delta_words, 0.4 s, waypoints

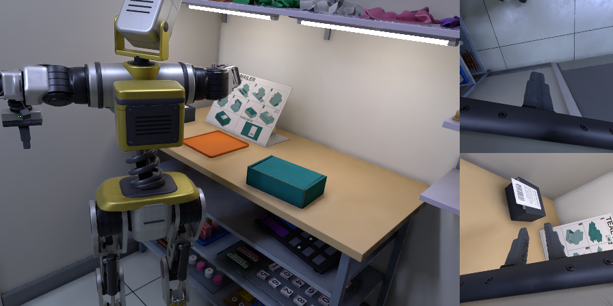R -224 499 1704, 10 38 92, 39 -87 32, 26. L -636 528 1161, 0 100 0, -93 0 -37, 0. Base. Camera 660, 3 40 92, 100 -8 0

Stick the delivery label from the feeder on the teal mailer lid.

R up 1 near 1 tipaway 0 L near 1 B560503551
